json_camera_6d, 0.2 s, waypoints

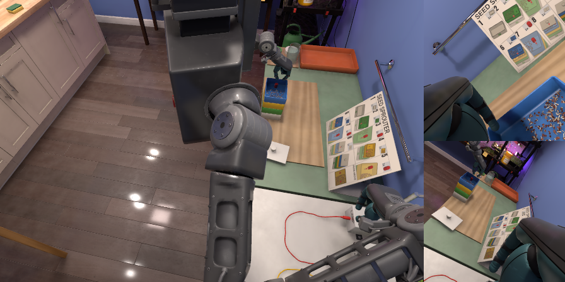R 365 175 581, 2 58 81, 33 -77 54, 6, tips 15 32 125, 16 62 126, 6 43 74, -10 40 66. L 359 -328 1229, 5 49 87, -98 -15 14, 7, tips 15 -31 124, 16 -63 125, 6 -43 73, -10 -40 65. Base. Camera 1775, -2 -59 -81
{"right": {"position": [0.365, 0.175, 0.581], "rotation": [-0.945, -0.255, 0.204, 0.326, -0.773, 0.544], "gripper": 0.006, "thumb": [0.015, 0.032, 0.125], "index": [0.016, 0.062, 0.126], "middle": [0.006, 0.043, 0.074], "ring": [-0.010, 0.040, 0.066]}, "left": {"position": [0.359, -0.328, 1.229], "rotation": [-0.202, 0.861, -0.468, -0.978, -0.153, 0.141], "gripper": 0.007, "thumb": [0.015, -0.031, 0.124], "index": [0.016, -0.063, 0.125], "middle": [0.006, -0.043, 0.073], "ring": [-0.010, -0.040, 0.065]}, "base": [0.000, 0.000, 0.000]}

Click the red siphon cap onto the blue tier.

{"right": {"position": [0.365, 0.175, 0.580], "rotation": [-0.945, -0.255, 0.204, 0.326, -0.772, 0.545], "gripper": 0.006, "thumb": [0.015, 0.031, 0.125], "index": [0.016, 0.062, 0.126], "middle": [0.006, 0.043, 0.073], "ring": [-0.010, 0.041, 0.066]}, "left": {"position": [0.364, -0.328, 1.227], "rotation": [-0.205, 0.794, -0.572, -0.978, -0.150, 0.143], "gripper": 0.006, "thumb": [0.015, -0.032, 0.124], "index": [0.016, -0.061, 0.125], "middle": [0.006, -0.043, 0.073], "ring": [-0.010, -0.040, 0.066]}, "base": [0.000, 0.000, 0.000]}
